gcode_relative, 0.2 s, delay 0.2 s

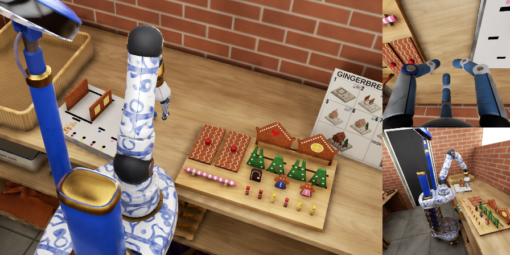R 443 82 959, 7 -10 -99, 66 75 -2, 30, tips 0 -23 147, 20 12 147, -20 12 147. Base. Camera -738 -435 2216, 66 22 -72, 35 -94 3

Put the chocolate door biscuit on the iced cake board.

G91 G1 X-7.4 Y-47.9 Z-1.2 A1.1 B0.5 C-6.6 S29.8
